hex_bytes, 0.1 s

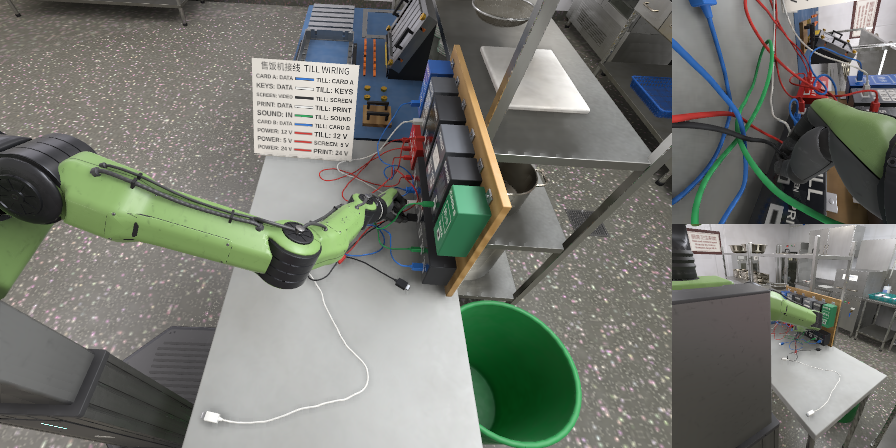R 209 754 605, 75 66 -3, 6 -2 100, 0, tips 14 39 124, 18 51 125, 6 45 62, -10 43 56. Base. Camera 1628, 2 79 61, 100 -2 0

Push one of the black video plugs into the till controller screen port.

80B8067C08097F8803FF6800800800800800800800800800800800800800800800
